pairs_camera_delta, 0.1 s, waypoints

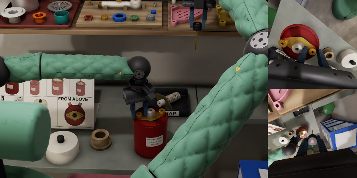R 224 -229 1476, 1 82 57, 98 9 -15, 30. L 20 96 1609, 2 82 57, -95 19 -25, 34. Camera 1182, -2 -82 -57

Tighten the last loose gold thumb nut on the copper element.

R: position x=+1 y=+0 z=+0 rotation rx=+0.0 ry=+0.0 rz=-0.3 grip=-30 | L: position x=-1 y=+0 z=+0 rotation rx=-0.6 ry=-28.0 rz=-19.4 grip=-34
